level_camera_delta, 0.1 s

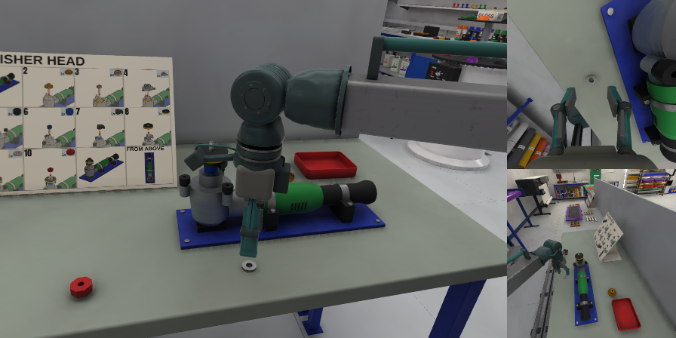R 20 337 454, 0 100 0, 13 0 99, 54. Base. Camera 403, 3 44 90, 100 -7 0

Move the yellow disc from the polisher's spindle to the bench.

R498432504500500500518 B500500500
